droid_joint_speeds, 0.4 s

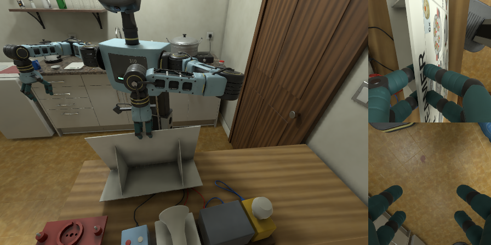R joints 95 126 -86 127 92 -98 14, 236 -501 260, 0 -1 -100, 98 -22 0, 64, tips 19 -40 131, 19 40 131, -19 40 131, -19 -39 131. L joints 92 61 -81 128 98 -98 90, 369 195 281, 0 0 -100, -92 -38 0, 0, tips 19 0 127, 19 -14 131, -19 -11 130, -19 2 126. Torso joints 818. Base. Camera 780 465 697, -76 -22 -61, -29 96 2

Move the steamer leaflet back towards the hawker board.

[0.00, 0.00, 0.00, 0.00, 0.00, 0.00, 0.00, 0.43, 0.000, 0.000, 0.000, 0.000, 0.000, 0.000, 0.000, 0.000, 0.000, 0.000, 0.000, 0.000, -0.06, -0.05, -0.06, -0.29, -0.12, 0.05, -0.25, 1.00, 0.000, 0.000, 0.000, 0.000, 0.000, 0.000, 0.000, 0.000, 0.000, 0.000, 0.000, 0.000, 0.001, 0.000, 0.000, 0.000]
